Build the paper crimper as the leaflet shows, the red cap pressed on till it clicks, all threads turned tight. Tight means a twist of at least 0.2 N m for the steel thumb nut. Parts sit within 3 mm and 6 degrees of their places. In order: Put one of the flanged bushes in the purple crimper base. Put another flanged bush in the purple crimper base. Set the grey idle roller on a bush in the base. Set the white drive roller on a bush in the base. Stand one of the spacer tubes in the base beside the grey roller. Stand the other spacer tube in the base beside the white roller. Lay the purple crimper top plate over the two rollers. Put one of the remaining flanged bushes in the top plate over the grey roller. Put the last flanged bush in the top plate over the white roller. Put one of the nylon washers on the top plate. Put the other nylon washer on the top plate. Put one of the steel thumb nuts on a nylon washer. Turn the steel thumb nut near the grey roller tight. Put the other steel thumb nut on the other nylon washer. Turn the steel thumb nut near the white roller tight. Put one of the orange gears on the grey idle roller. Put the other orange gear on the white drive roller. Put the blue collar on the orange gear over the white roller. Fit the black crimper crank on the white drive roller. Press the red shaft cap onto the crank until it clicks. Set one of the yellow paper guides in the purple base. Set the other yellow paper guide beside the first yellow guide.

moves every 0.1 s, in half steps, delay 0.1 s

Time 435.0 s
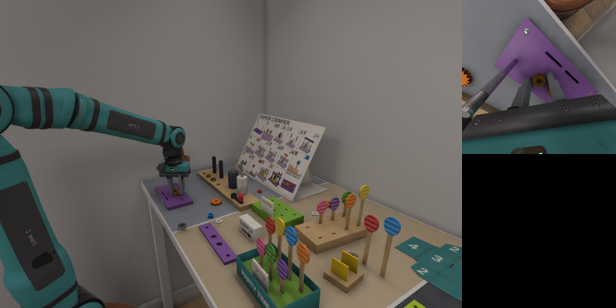C518 R444618485500600500401500511033

R504422498
R508410499500496500500
R512410501500492500500
R519414504500488500500
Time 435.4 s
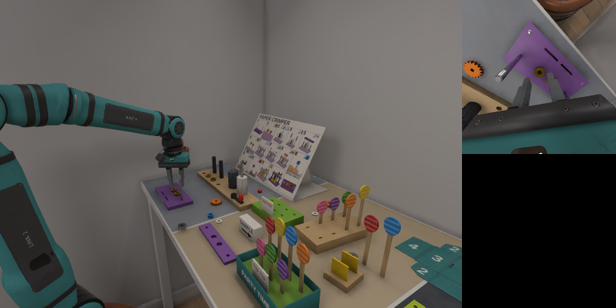C518 R444607485500600500401500510033

R524418504500486500519
R530426504500484500500
R536432504500482500500
R544440507500480500500
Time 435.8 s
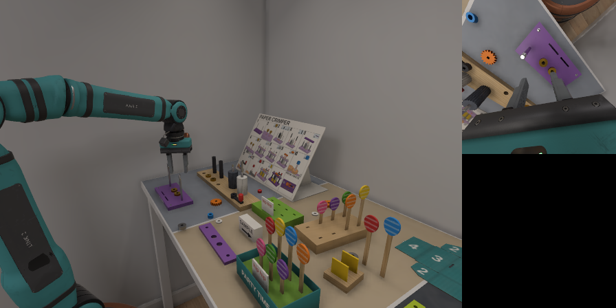C518 R449592486500600500400500502052

R550448510498480500500
R558456510498480500500
R563464512500478500500
R569470512500476500500
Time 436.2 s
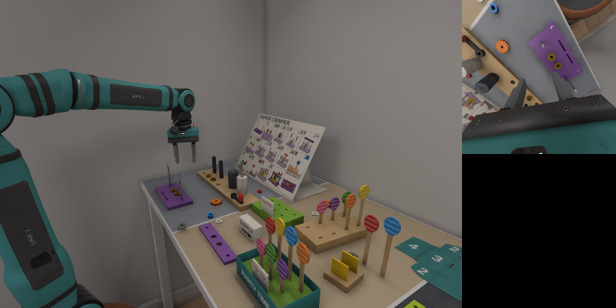C518 R457583488500600500400500490052

R575478513500476498500
R587484515500474498500
R601492517500470498500
R614496520500466500500
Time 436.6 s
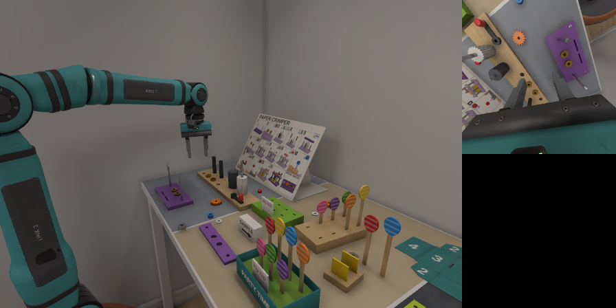C518 R470580491500600500403500476052

R623502521500466500500
R615508521500470500500
R602516518501474498500
R580524513501482498500
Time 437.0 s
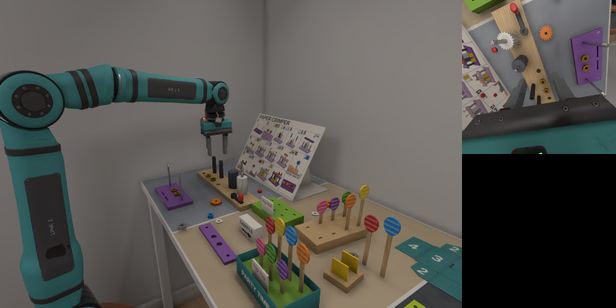C518 R487581494500600500408500460052

R557530510501488498500
R533534506
R514532503498496499500
R504522500
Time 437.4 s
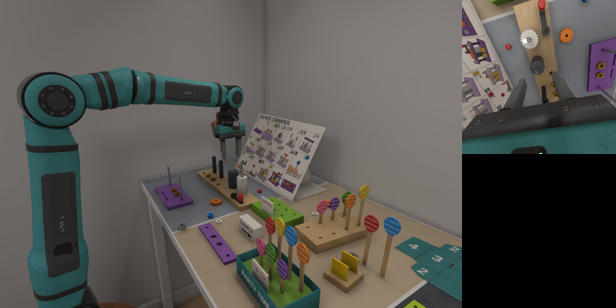C518 R499585496500600500412500452052

hold
hold
hold
hold
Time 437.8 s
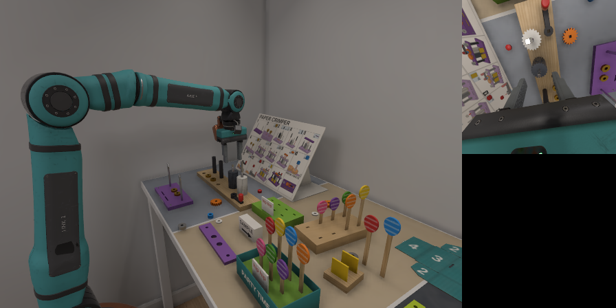C518 R499588496500600500413500451052

R498508499
R499522497
R499542497
R499556497
R498562499
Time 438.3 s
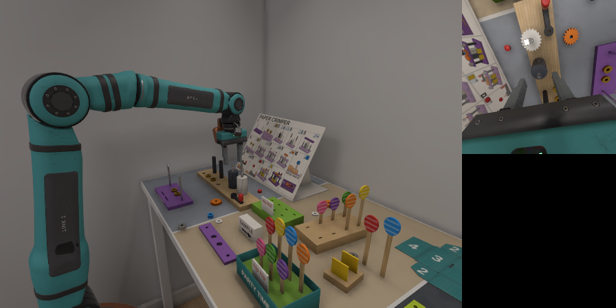C518 R499593496500600500413500452052

R498560499
R498548499
R498534499
R498518499
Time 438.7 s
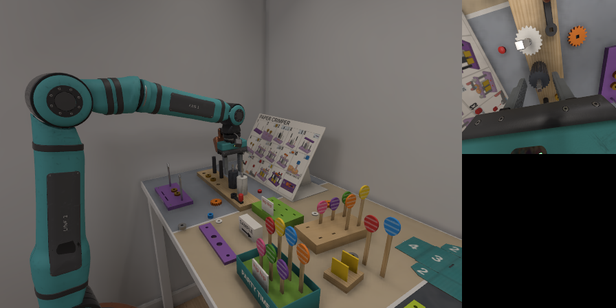C518 R499603496500600500413500452052

hold
R498502499
R498500499502500501478
hold
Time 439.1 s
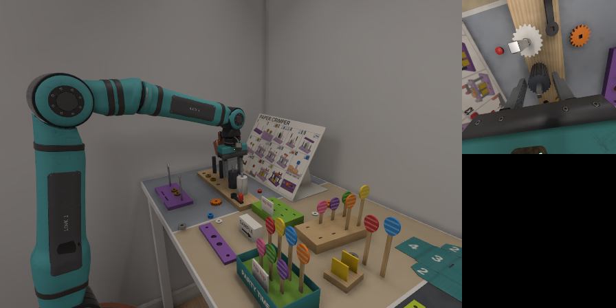C518 R499604496500600500413500452052

hold
hold
hold
R498496499500500500492
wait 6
R498484499
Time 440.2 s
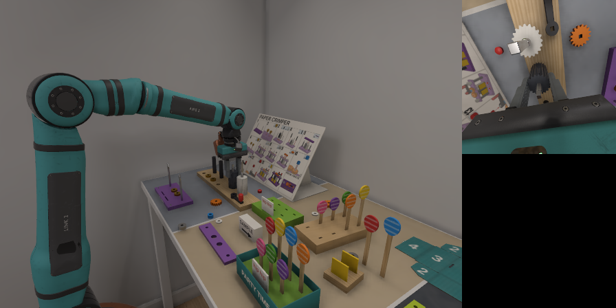C518 R499604496500600500413500452037

R497472498
R497454498
R495442497
R491434500
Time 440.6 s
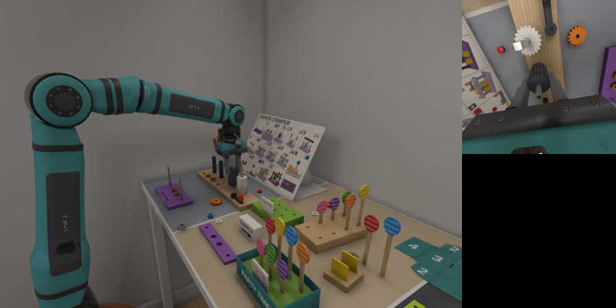C518 R499600496500600500413500452037

R485432498
R476436498
R465440497
R455448498
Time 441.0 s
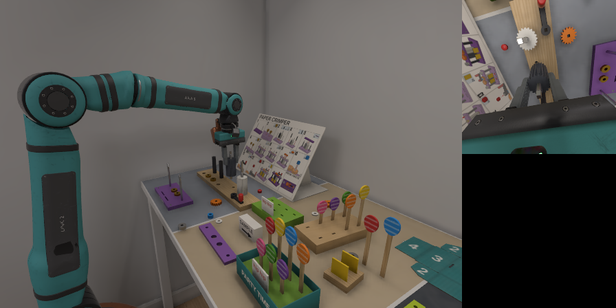C518 R496589496500600500413500452037

R445454500
R436460496
R427466496
R418472496
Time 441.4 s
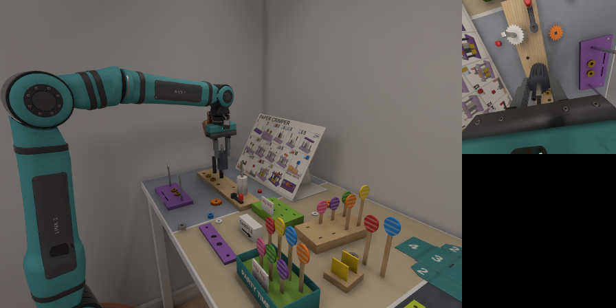C518 R486582495500600500413500452037

R408478497500500500500
R395486496
R386490496
R384498495
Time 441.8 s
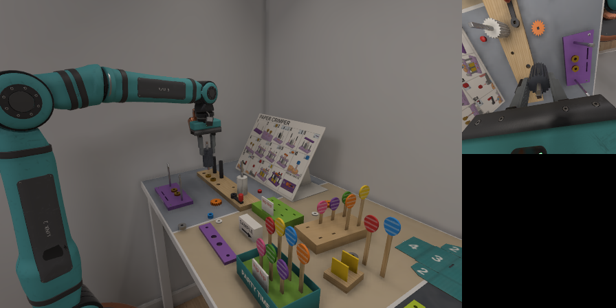C518 R470580495500600500413500452037

R388502495
R397510496
R406516496
R418522496
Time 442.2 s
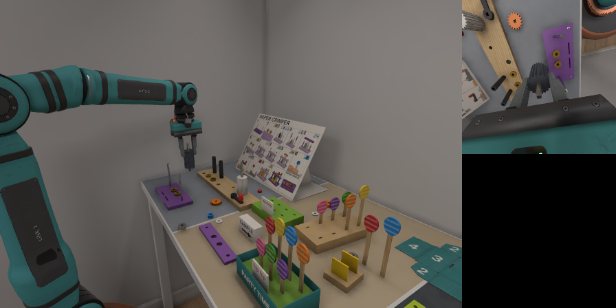C518 R455581495500600500413500452037

R427528496
R438534496
R452540496
R463546496
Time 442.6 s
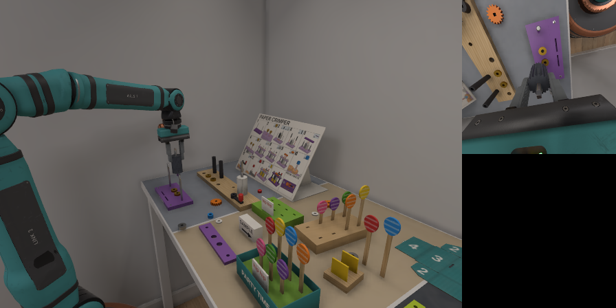C518 R443586494500600500413500452037

R474550497
R483544498
R491534500
R496520498
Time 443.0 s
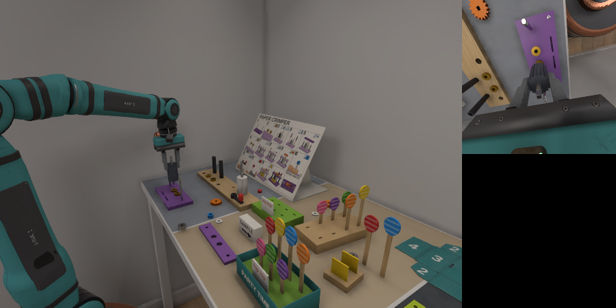C518 R439595494500600500413500452037

R498510499
hold
R499500497
hold
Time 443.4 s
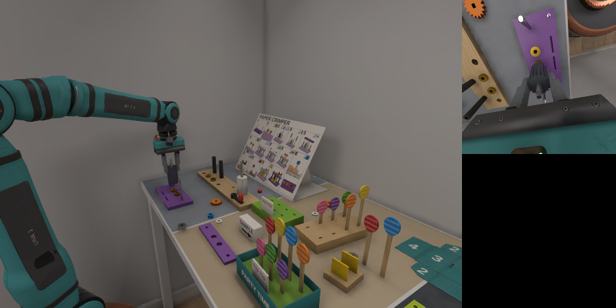C518 R438597494500600500413500452037

R499498497
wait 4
R499498497
hold
hold
R499506497
R501516498
R501524498
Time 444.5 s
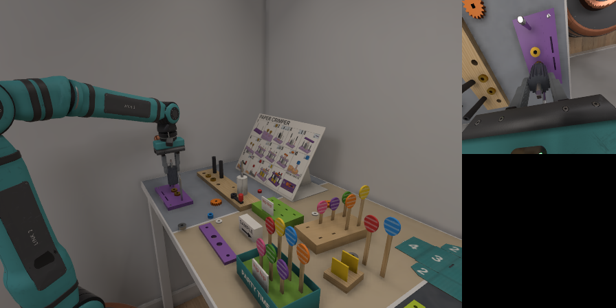C518 R438597494500600500413500452037

R501526498
R498526499
R498524499
R498516499
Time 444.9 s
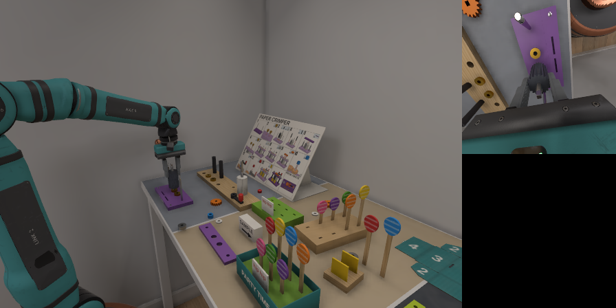C518 R439602494500600500412500452037

hold
hold
hold
R499500497500502500510
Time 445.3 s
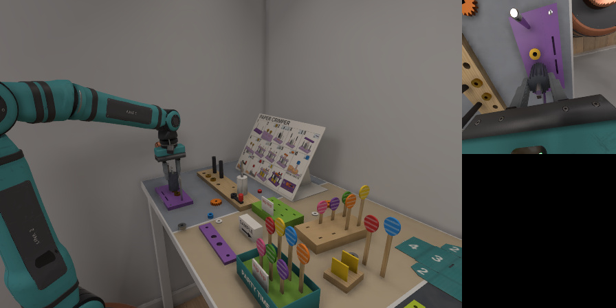C518 R439604494500600500413500452037

R499500497500502500508
hold
hold
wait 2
R498482499
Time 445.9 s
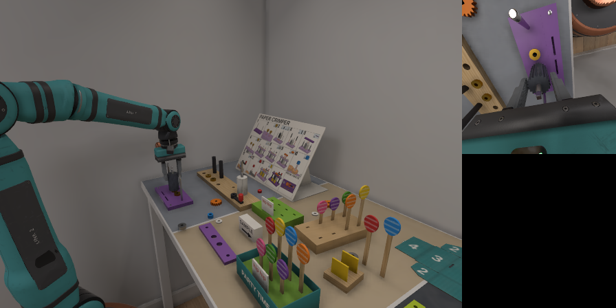C518 R439604494500600500412500452045

R498466499
R498438499
R501420498
R502410496
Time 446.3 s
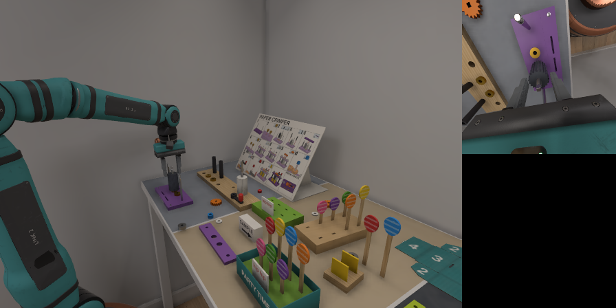C518 R439596494500600500412500452045

R506412497
R515420494
R524430493
R537438490
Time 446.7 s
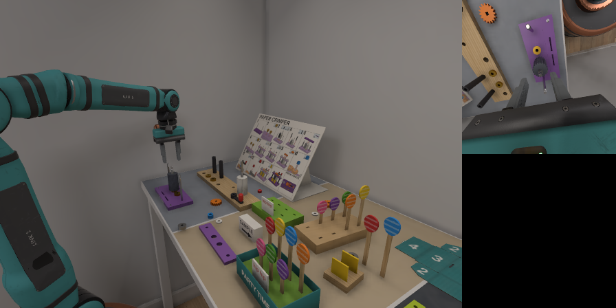C518 R441583493500600500412500452045

R549444490500498500507
R564454487
R573462483
R586470481
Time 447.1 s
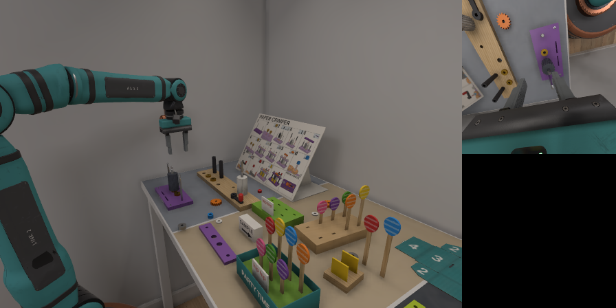C518 R450575492500600500412500452052

R596478480
R608486478
R621492475
R632494472
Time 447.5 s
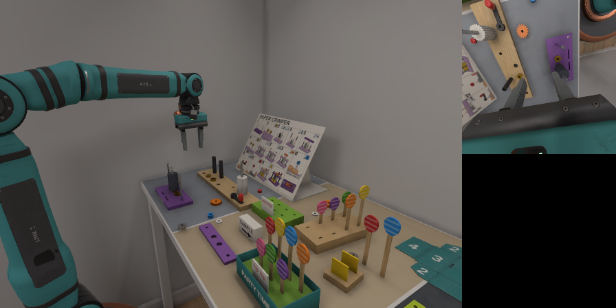C518 R467572489499600500413500452052

R637496471
R640500470
R636502470499500497500
R625510473
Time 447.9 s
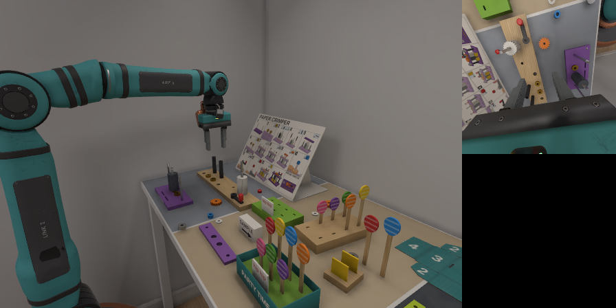C518 R487572485499600500412499452052

R607518477
R582526484
R560536487
R533536493
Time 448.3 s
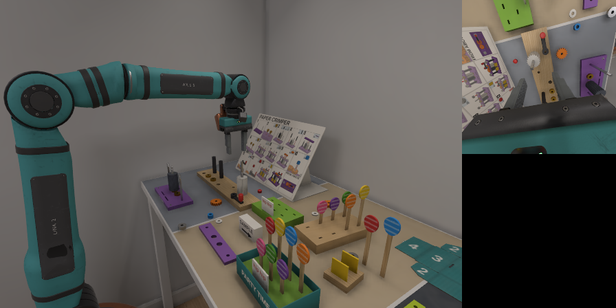C518 R505576481500600500412500452052

R516534495
R504522497
hold
hold
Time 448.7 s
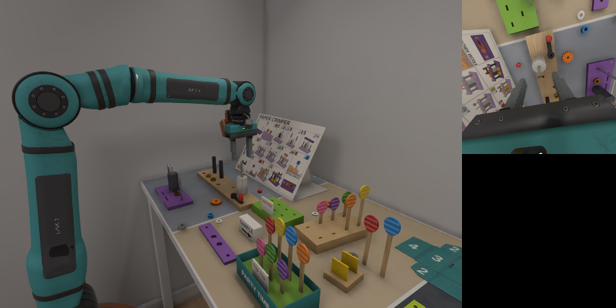C518 R508581480500600500412500452052

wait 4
R497498501
hold
hold
hold
R498508499
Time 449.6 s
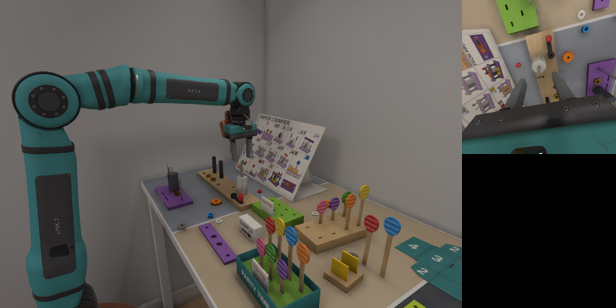C518 R508581481500600500412500452052

R498520499
R498538499
R498552499
R498568499
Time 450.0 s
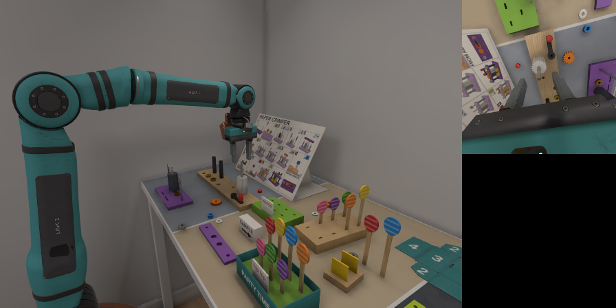C518 R508584481500600500412500452052

R498576499
R498574499
R498562499
R498546499
